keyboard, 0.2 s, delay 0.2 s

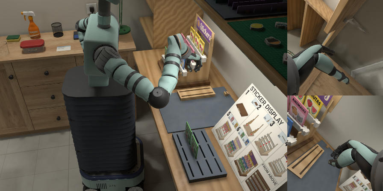R 244 771 1192, 6 100 4, 97 -6 22, 10, tips 13 28 104, 18 51 106, 4 51 106. L -194 1115 1718, 45 82 35, -64 57 -51, 81, tips 13 10 103, 18 -89 104, 3 -90 105. Base. Camera 1844, 0 62 79, 100 1 0

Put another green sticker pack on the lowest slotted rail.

R> d2 f6 s48 e1
